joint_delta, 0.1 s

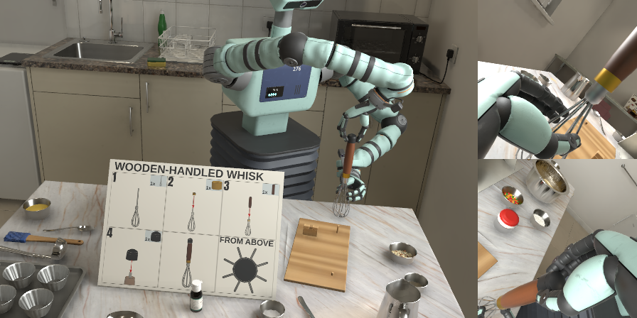R joints 124 11 -110 54 -102 146 -55, 460 9 1062, 0 0 -100, -61 -79 0, 19, tips 12 23 104, 17 54 105, 4 55 105. L joints 39 42 -75 107 103 52 3, 461 14 882, 35 -94 -5, -94 -35 -5, 22, tips 13 -20 104, 18 -53 105, 4 -56 105. Torso joints 251. Base. Camera 1472 -874 1582, -81 42 -42, 44 90 5

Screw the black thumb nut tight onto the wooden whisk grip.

R445527555451552520727485t503516496i500491497m500494498 L500500500500499501500485t500486497i499508498m500506498
